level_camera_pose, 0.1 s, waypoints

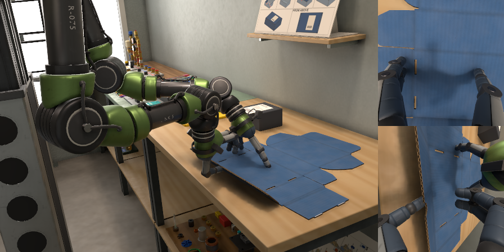R 74 444 943, 47 71 53, 60 -69 40, 49, tips 0 -34 130, 12 32 130, -12 32 130. L 162 483 1052, 26 95 17, 48 2 -88, 126, tips 0 76 145, 12 -74 147, -12 -75 146. Base. Camera 1301, -3 33 94, 100 9 0
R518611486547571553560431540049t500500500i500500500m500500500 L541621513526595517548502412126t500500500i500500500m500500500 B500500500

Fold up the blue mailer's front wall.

R526608482553570547577437507046t500504499i500499500m500499500 L539624513525596516547502412118t500489504m500525507
